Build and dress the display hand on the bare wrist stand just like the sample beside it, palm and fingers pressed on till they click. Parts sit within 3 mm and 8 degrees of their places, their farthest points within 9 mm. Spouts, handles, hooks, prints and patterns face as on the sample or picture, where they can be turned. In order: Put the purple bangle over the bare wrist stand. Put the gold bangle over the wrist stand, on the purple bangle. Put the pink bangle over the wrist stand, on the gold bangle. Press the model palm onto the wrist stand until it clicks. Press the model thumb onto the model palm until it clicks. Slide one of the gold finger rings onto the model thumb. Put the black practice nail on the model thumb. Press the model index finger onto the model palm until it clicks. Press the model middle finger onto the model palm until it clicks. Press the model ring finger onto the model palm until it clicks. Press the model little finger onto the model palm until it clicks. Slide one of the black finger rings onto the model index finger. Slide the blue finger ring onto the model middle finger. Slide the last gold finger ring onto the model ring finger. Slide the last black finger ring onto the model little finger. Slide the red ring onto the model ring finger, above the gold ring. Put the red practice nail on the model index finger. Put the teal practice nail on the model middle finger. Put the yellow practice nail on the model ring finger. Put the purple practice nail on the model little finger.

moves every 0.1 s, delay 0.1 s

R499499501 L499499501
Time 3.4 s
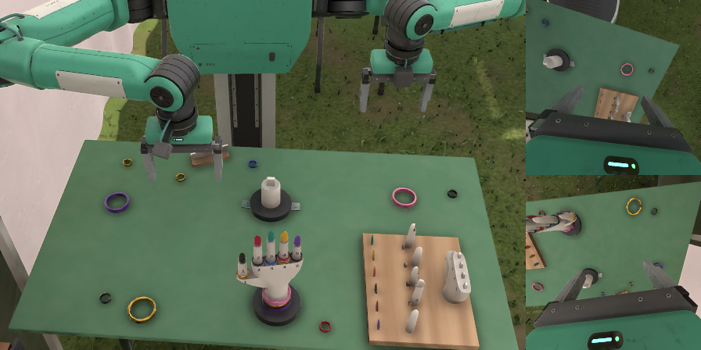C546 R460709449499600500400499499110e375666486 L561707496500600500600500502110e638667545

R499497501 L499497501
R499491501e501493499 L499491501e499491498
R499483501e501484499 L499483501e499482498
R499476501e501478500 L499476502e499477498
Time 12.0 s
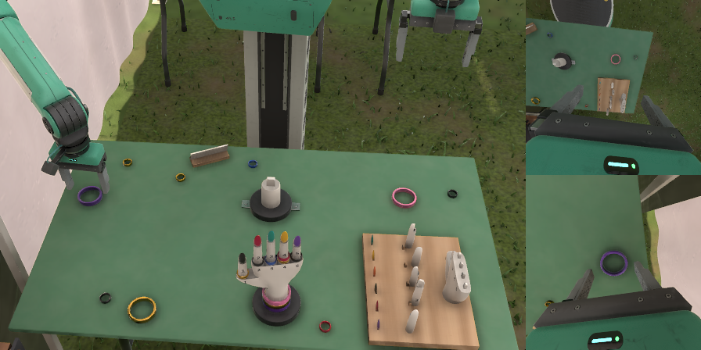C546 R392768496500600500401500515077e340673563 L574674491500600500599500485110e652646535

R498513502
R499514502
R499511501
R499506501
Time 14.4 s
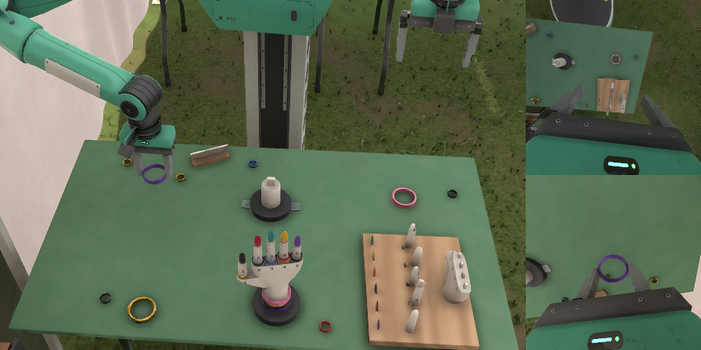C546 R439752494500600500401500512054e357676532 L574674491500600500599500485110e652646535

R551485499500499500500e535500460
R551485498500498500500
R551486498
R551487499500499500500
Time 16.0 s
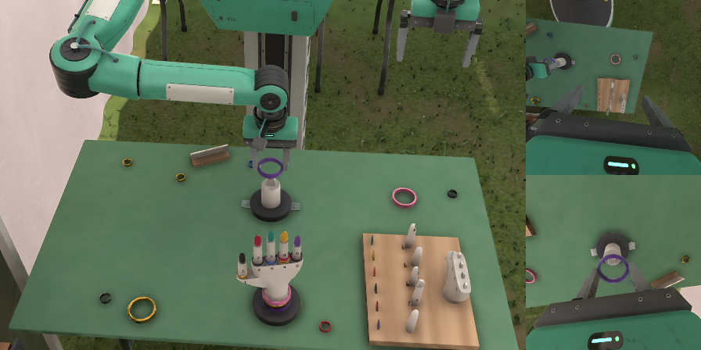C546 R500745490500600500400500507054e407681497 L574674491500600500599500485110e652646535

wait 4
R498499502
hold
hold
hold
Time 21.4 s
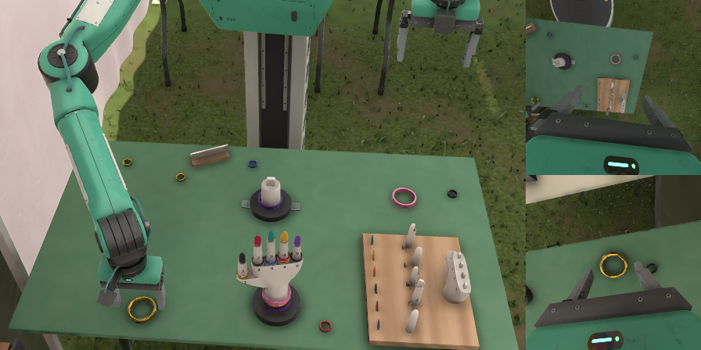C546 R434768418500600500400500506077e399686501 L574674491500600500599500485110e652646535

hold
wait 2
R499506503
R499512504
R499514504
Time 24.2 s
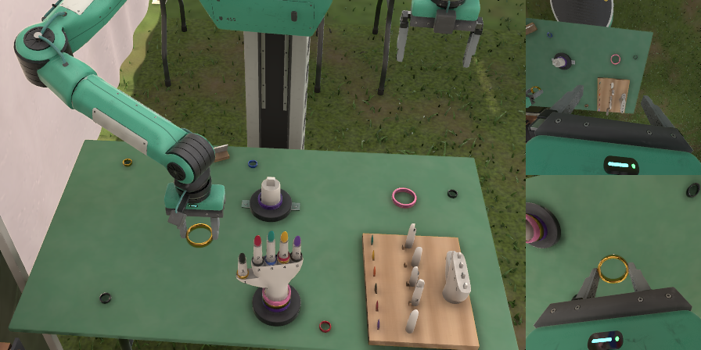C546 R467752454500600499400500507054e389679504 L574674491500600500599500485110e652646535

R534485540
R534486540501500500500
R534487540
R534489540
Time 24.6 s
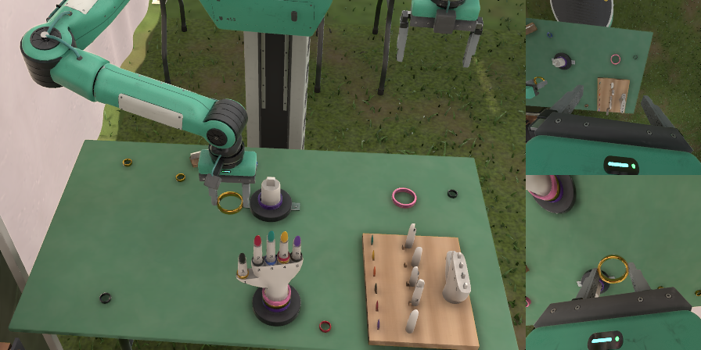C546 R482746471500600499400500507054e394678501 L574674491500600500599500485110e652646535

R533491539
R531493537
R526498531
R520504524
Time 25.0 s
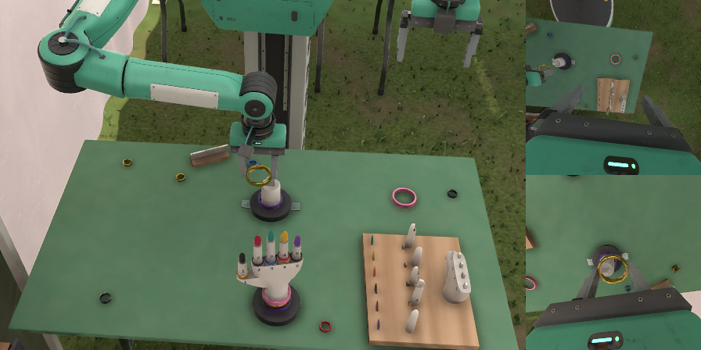C546 R496743486500600499400500507054e404679498 L574674491500600500599500485110e652646535

R511509515
R504511507
R500508502
R499504501
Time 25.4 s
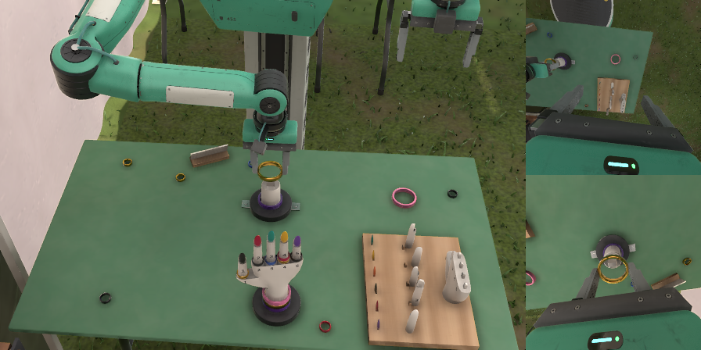C546 R499748490500600500400500507054e407682497 L574674491500600500599500485110e652646535

hold
hold
hold
R500507500
R500515500
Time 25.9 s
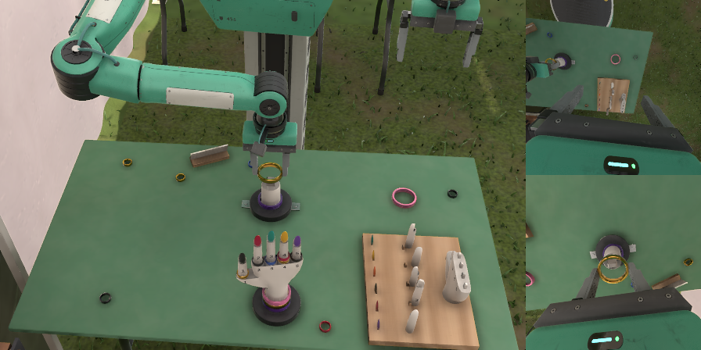C546 R499748489500600499400500507054e407683498 L574674491500600500599500485110e652646535

R499521501
R499525501
R499528501
R499527501
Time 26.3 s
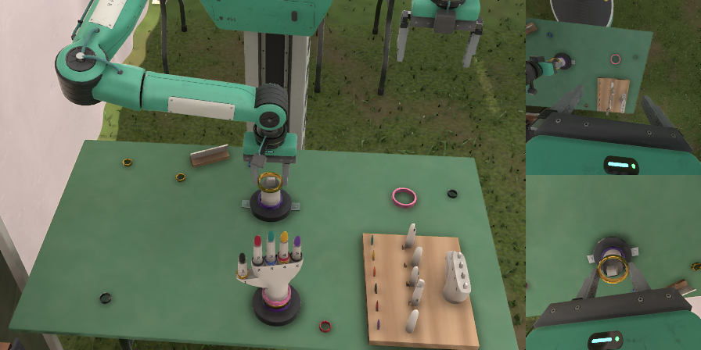C546 R499759489500600500400500507054e408688499 L574674491500600500599500485110e652646535

R499522501
R500515501500501500515
R499508501
R499503501
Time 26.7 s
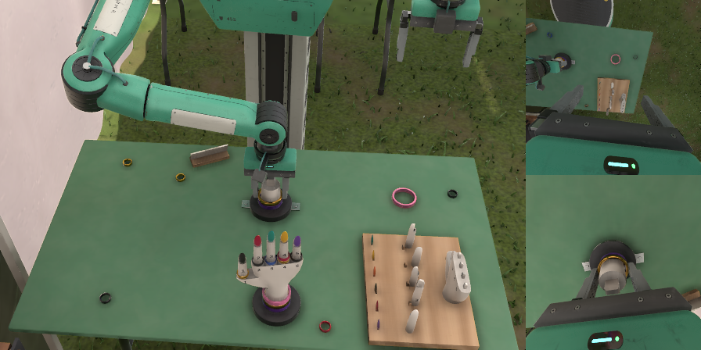C546 R499768489499600500400499507067e409692500 L574674491500600500599500485110e652646535

hold
hold
hold
R499488501 L499500502
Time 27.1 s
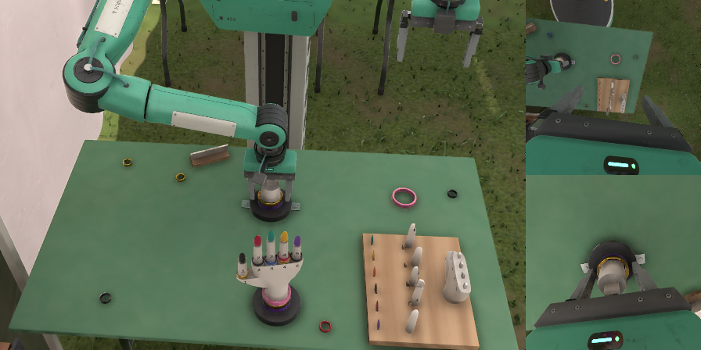C546 R499768489499600500400499508069e409693500 L574674491500600500599500485110e652646535

R499476501 L499505502
R499463501 L500520503
R498455502 L501535503500500500467
R491452502 L502545503
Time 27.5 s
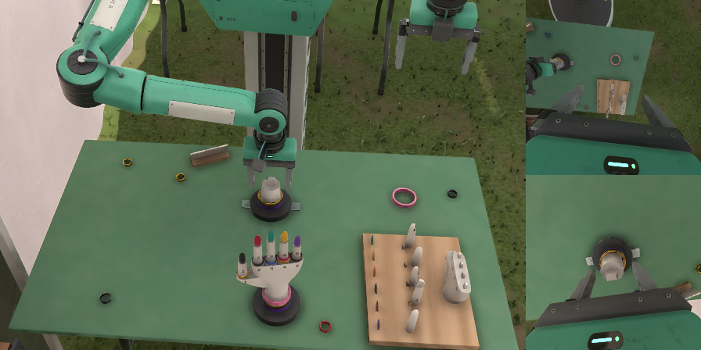C546 R499754489500600500400500508069e407685498 L575683492500600500599500485110e653650537

R481454503 L501550503
R468461504 L500552504
R458469506 L500552504499500499500
R453476507 L501552504e500506505
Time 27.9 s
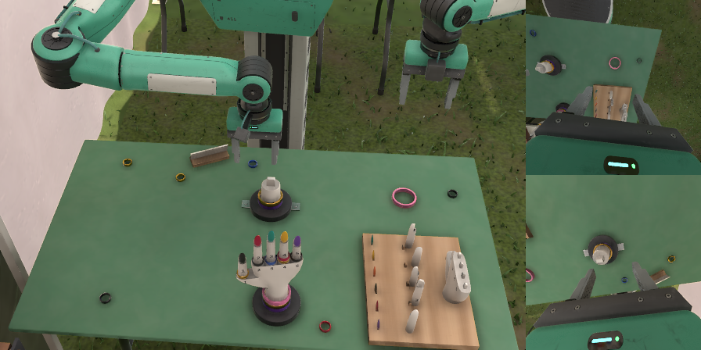C546 R487737491500600499400500508069e394675501 L575706493500600500599500485077e654656541

R450482507 L501552503
R449487507 L501551503
R448490508 L502552504
R447492508501500500500 L502552503
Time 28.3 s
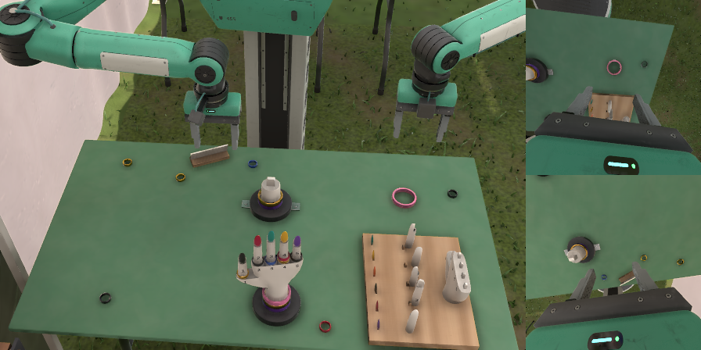C546 R464730494500600499400500507069e373670513 L576729493500600500599500485077e654658541

R447495508 L502552503
R447497507500500500500e458490542 L501552503
R448498507 L501550503e493505480
R448501507 L501544503500501500500
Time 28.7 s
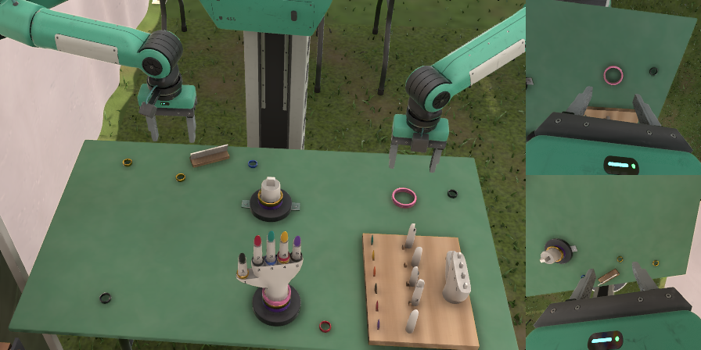C546 R441729497500600500400500507069e355666532 L577753494500600500599500486077e652661534

R449504507500500500500 L501537502
R455507506 L500528502e496512491
R464509505 L500518502
R477512504 L501510502
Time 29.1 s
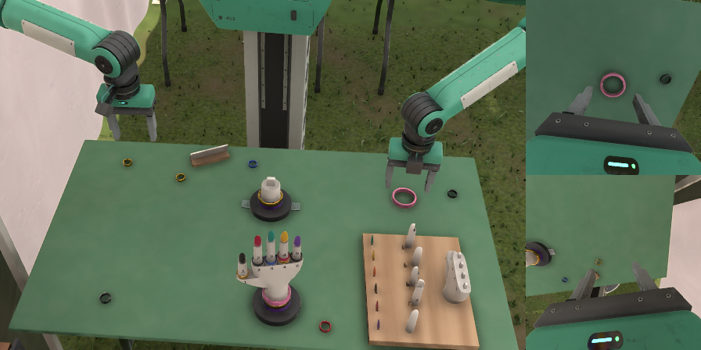C546 R422732500500600500400500507069e344665551 L577766495500600500599500485077e650665530

R488513502 L501504500
R496508501 L500501500
hold
hold
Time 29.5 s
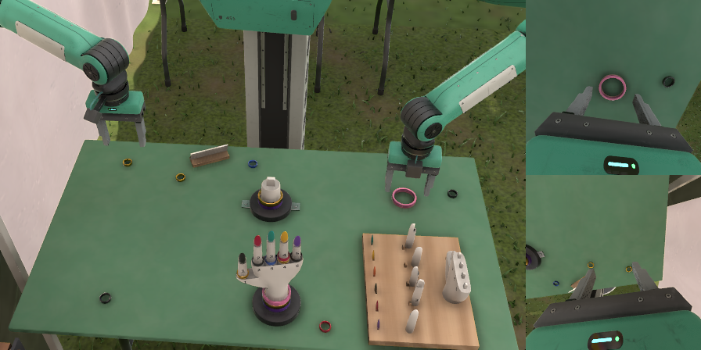C546 R419736500500600500400500507069e343667553 L577767494500600500599500485077e650666529

hold
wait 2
R501499500
hold
hold
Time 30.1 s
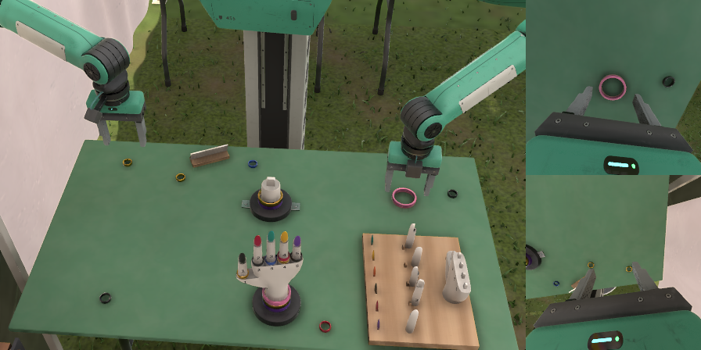C546 R419736500500600500400500507069e343667553 L577767494500600500599500485077e650666529

hold
L499506503
L498513505
L499515504
L500512502
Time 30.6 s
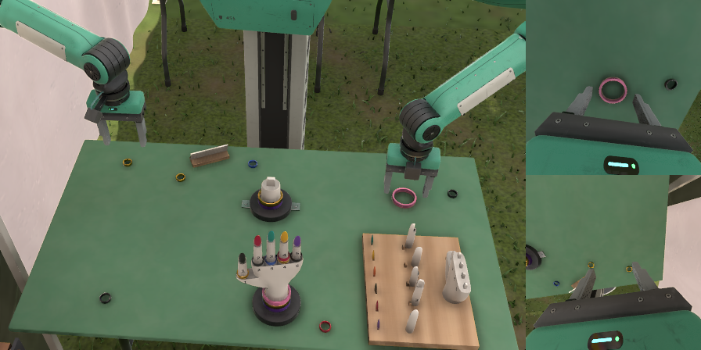C546 R419736500500600500400500507069e343667553 L576771495500600500599500485077e649667527

L500507501
hold
hold
L500499501499500500474
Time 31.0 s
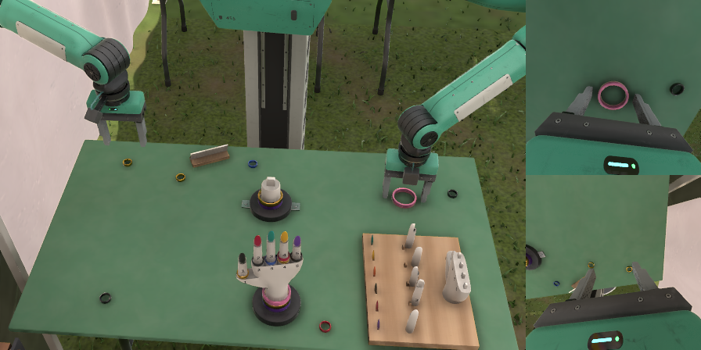C546 R419736500500600500400500507069e343667553 L577774495500600500599500485077e648668527

hold
hold
hold
hold
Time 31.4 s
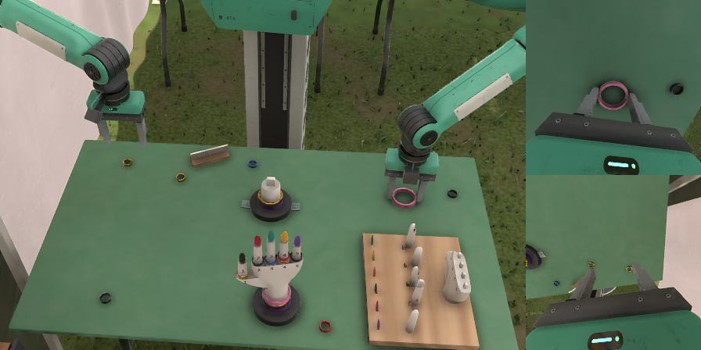C546 R419736500500600500400500507069e343667553 L577774496500600500599500485055e648668527

hold
L497491500
L492482500
L481476499
L468474497500499500500e489497477
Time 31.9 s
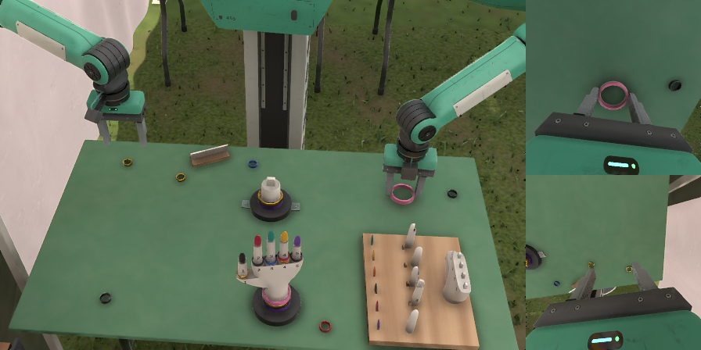C546 R419735500500600500400500507069e343667553 L573767495500600499599500485055e648667526

L459474496500498500500e479497464
L455476496
L453478496500499500500
L452480496
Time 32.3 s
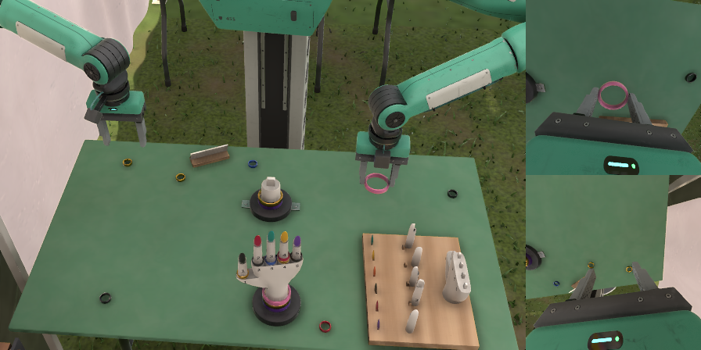C546 R419736500500600500400500507069e343667553 L554757494500600500599499487055e638666510

L452481496500498500500
L452482496
L451483496500499501500e460498463
L451483497500499501500e456496465
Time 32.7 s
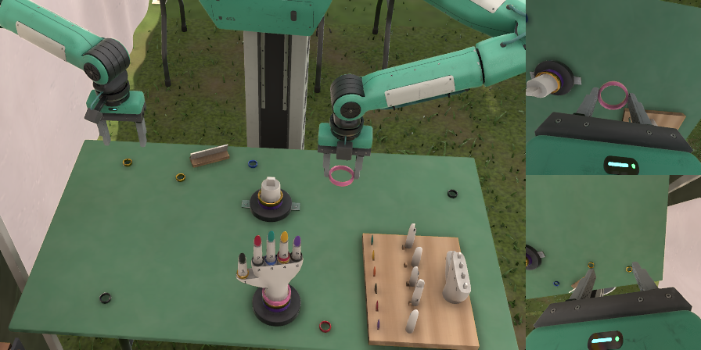C546 R419736500500600500400500507069e343667553 L533749492501600500599499489055e621666493

L451484497500498501500e454496468
L451486496
L453489496500499500500
L457492497
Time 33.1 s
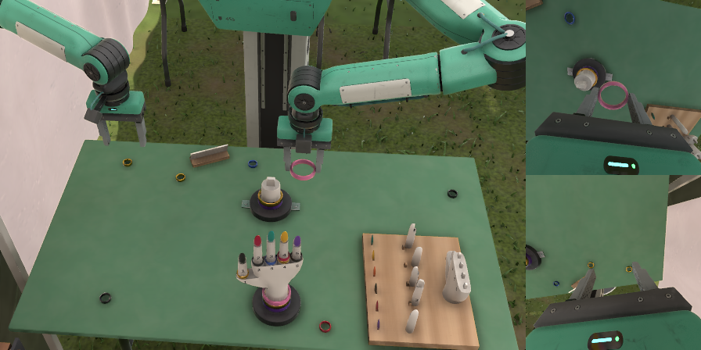C546 R419736500500600500400500507069e343667553 L512743490501600500600499492055e601665480

L465498498499499501500
L474504499
L486509499
L496511500
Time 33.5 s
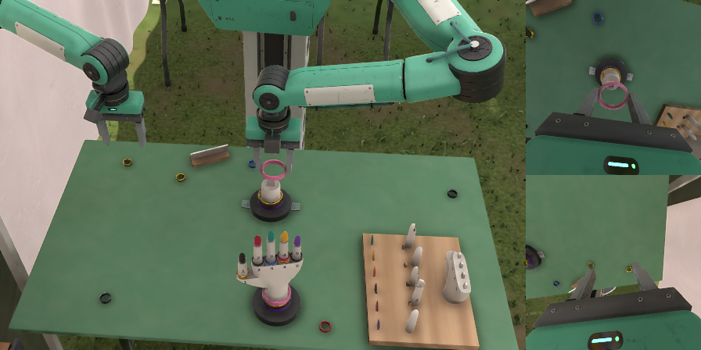C546 R419736500500600500400500507069e343667553 L499745490500600500600500493055e589668476

L500509501500500500500
L501505501
hold
hold
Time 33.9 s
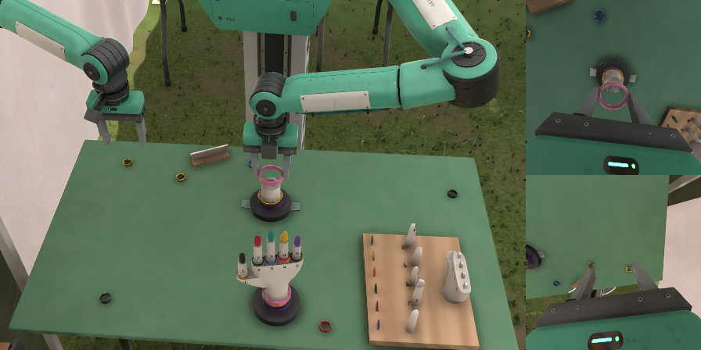C546 R419736500500600500400500507069e343667553 L499748490500600500600500493055e588670476

hold
hold
hold
L502499501
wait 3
L501505503
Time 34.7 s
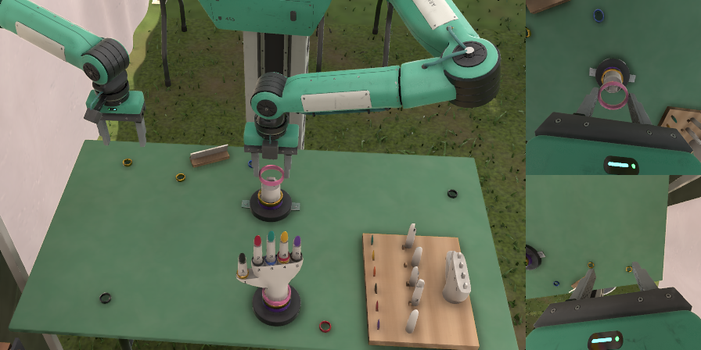C546 R419736500500600500400500507069e343667553 L500748490500600500600500493055e588669476

L501512505
L501518505
L501521503
L501523502
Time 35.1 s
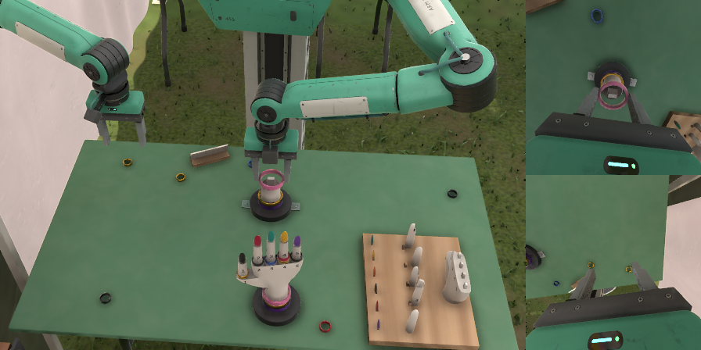C546 R419736500500600500400500507069e343667553 L500755491501600500600499493055e587674476

L501523501
L501519501
L501514501500500500514
L501507501
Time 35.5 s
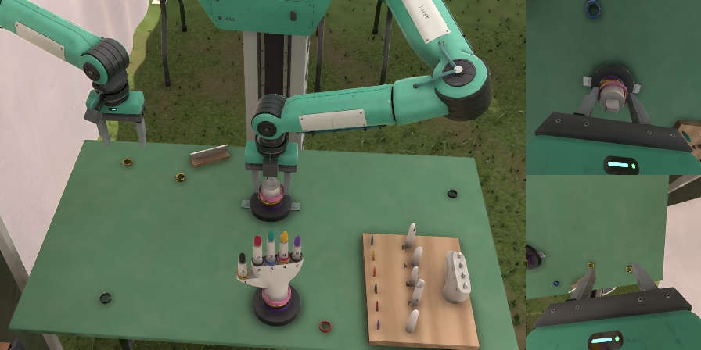C546 R419736500500600500400500507069e343667553 L500763491500600500600500493055e586679477

L501502501
hold
hold
hold
L500488501e501491498
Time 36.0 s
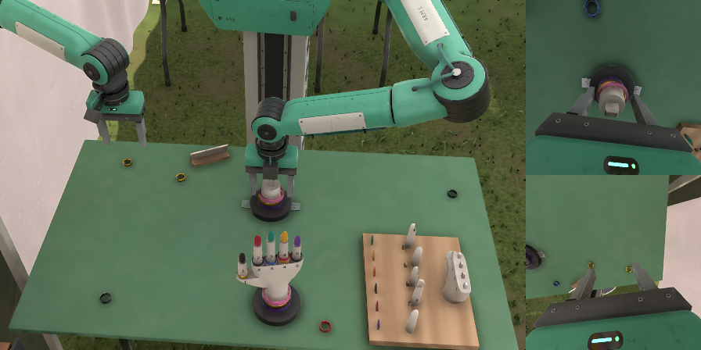C546 R419736500500600500400500507069e343667553 L500764491501600500600499493069e586680477

L501476500e502485498
L502464499500499501500e506477498
L505457498500495501500e510476500
L514457491500486500500e520477504
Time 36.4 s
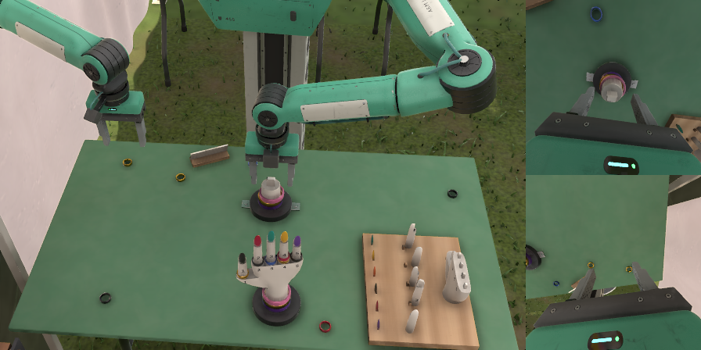C546 R419736500500600500400500507069e343667553 L500750490500600500600500496069e589671476

L525463485500477500481
L533472480500469500500
L536480477500465500500
L538486476500464500500
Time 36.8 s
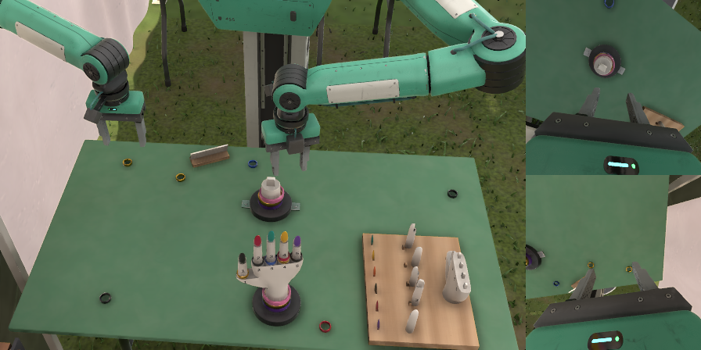C546 R419736500500600500400500507069e343667553 L513737482500600500592500538050e604664482

L538490476500464500500
L538493476500464500500e530493519
L537494476500464500500
L537495476500465499500
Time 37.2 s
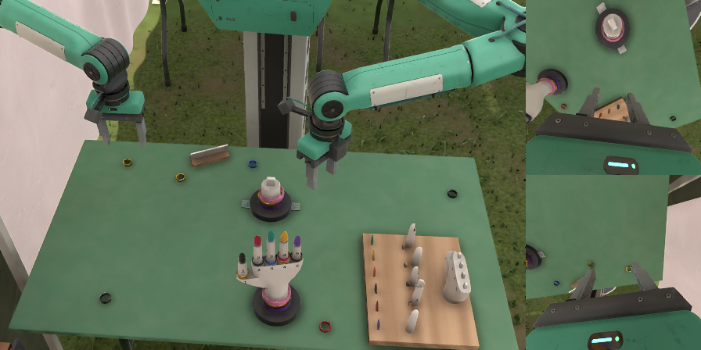C546 R419736500500600500400500507069e343667553 L529734471499600500559500581050e618661491

L537497477500465499500
L537498476499464500500
L537499476499464500500
L537500477499464500500
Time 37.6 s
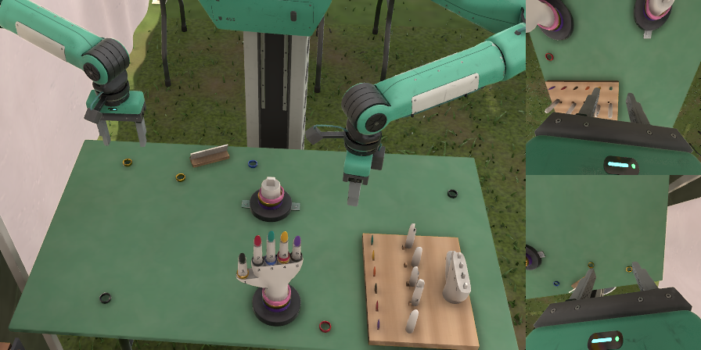C546 R419736500500600500400500507069e343667553 L545733460500600500508500600050e628662499

L537500477499465500500e514498514
L537501477500465499500e511496511
L537501477500464499500
L537502477499464499500
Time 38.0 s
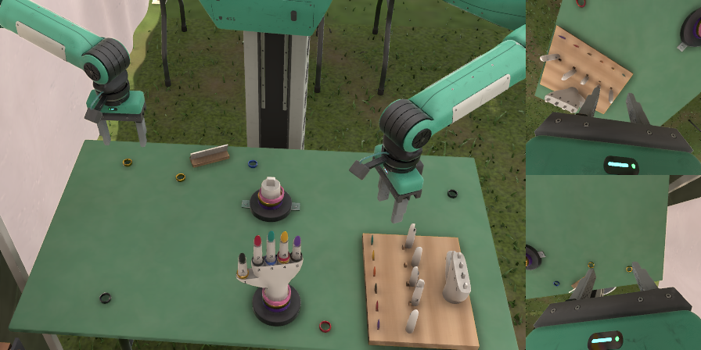C546 R419736500500600500400500507069e343667553 L561734449500600500455500589050e633661504

L537503477499464500500
L537504477499464500500
L536504477499465500500
L535506477499466500500
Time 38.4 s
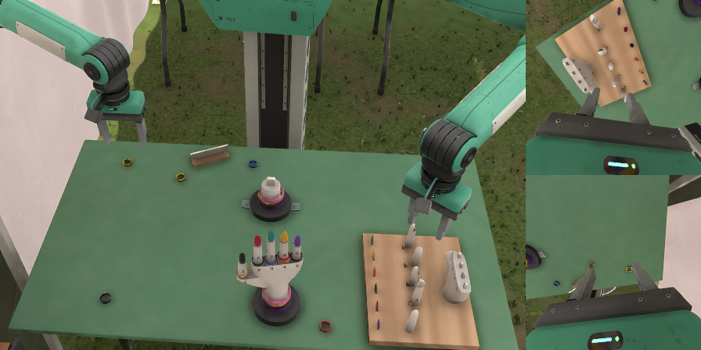C546 R419735500500600500400500507069e343667553 L576736438500600500415500553050e636663507

L535508478500466499500
L530510481500470499500e496501495
L524511485499476500500
L514513491499486500500
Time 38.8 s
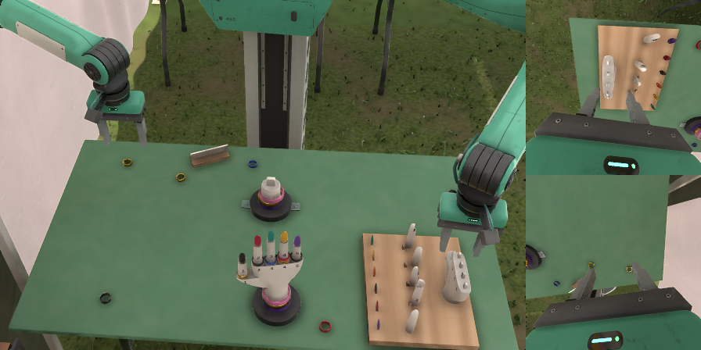C546 R419736500500600500400500507069e343667553 L589740429500600500401500511050e636664507

L506513497499494499500
L501509500
L500504501
hold
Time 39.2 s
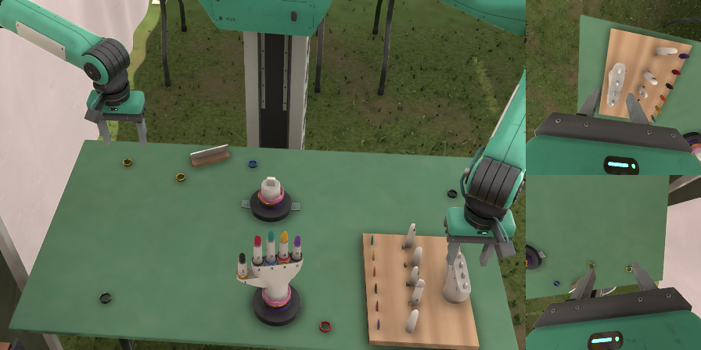C546 R419736500500600500400500507069e343667553 L591745427500600500400500505050e635666506

hold
hold
hold
L499499501
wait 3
L497504498
L495511495
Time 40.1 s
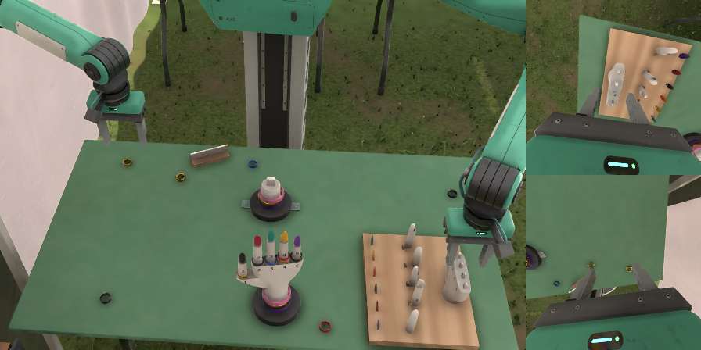C546 R419735500500600500400500507069e343667553 L591745427500600500400500505050e635666506

L497516497
L499518500
L500515501
L500511501
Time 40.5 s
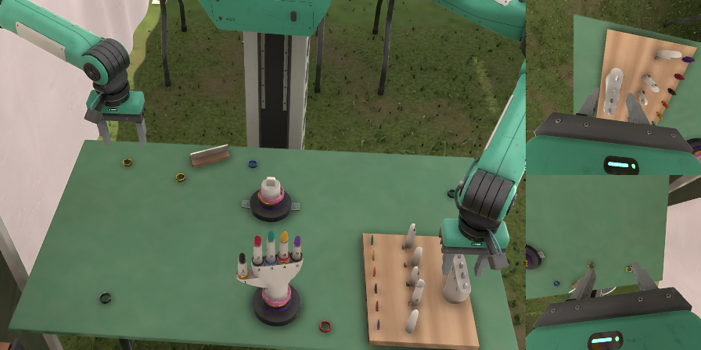C546 R419736500500600500400500507069e343667553 L589753426500600500400500505050e632669504

hold
L500501501
hold
L500499501500500500460
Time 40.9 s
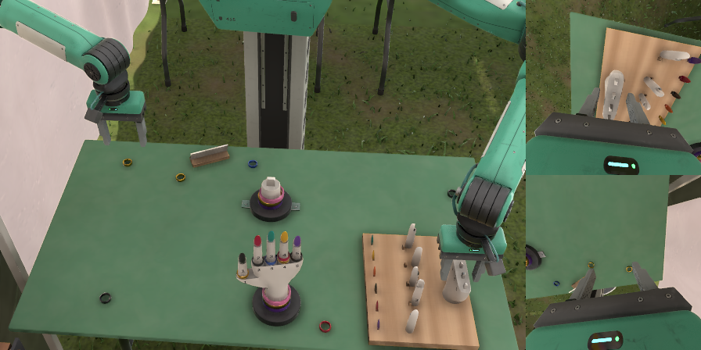C546 R419736500500600500400500507069e343667553 L590755426500600500400500505050e632670503

L500499501500500500460
L500499501500500500460
L499499501500500500473
hold
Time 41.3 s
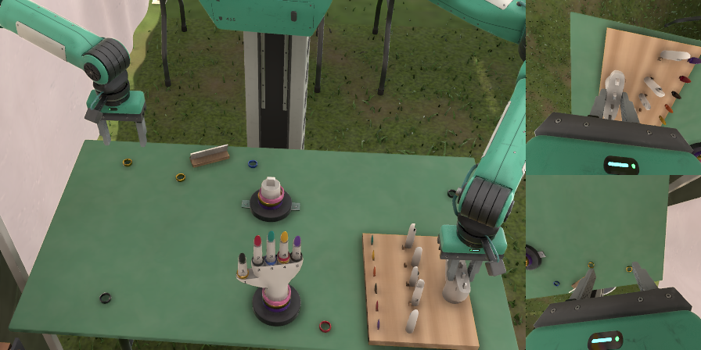C546 R419736500500600500400500507069e343667553 L590755426500600500400500505026e632670503

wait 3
L499490501
L499480501
L498469502500500501500
L496462504500501501500
